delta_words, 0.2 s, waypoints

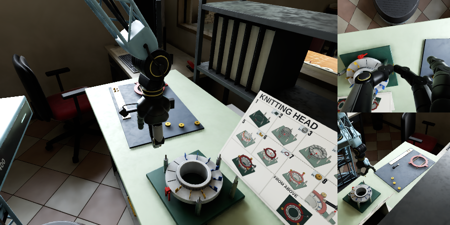R -46 479 529, 0 100 1, -30 -1 95, 0, tips 0 -12 175, 30 95 176, 0 7 177, -30 95 176. Base. Camera 632, 0 57 82, 100 0 0

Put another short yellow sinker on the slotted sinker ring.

R right 31 up 3 near 62 cw 1t500509496i500500500m500484493r500500500 B500500500
